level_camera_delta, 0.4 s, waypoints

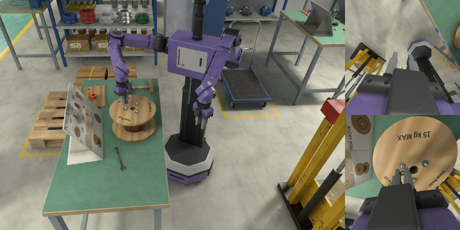R -250 917 1162, 0 100 0, 74 0 67, 12. L 174 867 931, 0 100 0, -66 0 75, 28. Base. Camera 1981, 2 66 75, 100 -3 0

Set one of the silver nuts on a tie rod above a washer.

R500524499499500501488 L500500500 B500500500
